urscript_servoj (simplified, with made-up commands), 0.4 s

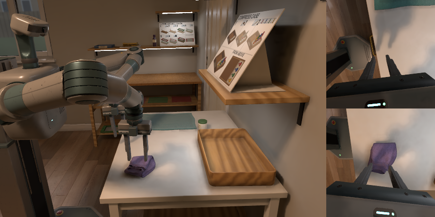R joints 111 32 -121 121 -84 65 0, 503 -144 70, 0 0 -100, 99 -13 0, 61. L joints 104 28 -110 142 83 -74 22, 386 106 64, 6 0 -100, 100 0 6, 40. Torso joints 633. Base. Camera 622 -1011 594, 0 94 -33, 100 -1 -3
right: servoj([1.9459, 0.5609, -2.1096, 2.1196, -1.4648, 1.1288, 0.0073])
right: rq_move(134)
left: servoj([1.8072, 0.4967, -1.9257, 2.4727, 1.4486, -1.2830, 0.3919])
left: rq_move(176)
set_torso([0.633])
set_base([0.000, 0.000, 0.0000])

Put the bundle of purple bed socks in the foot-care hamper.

right: servoj([1.9626, 0.4380, -2.0603, 2.0420, -1.3838, 1.1398, 0.0334])
right: rq_move(0)
left: servoj([1.8076, 0.4958, -1.9254, 2.4727, 1.4489, -1.2834, 0.3927])
set_base([0.000, 0.000, -0.0003])
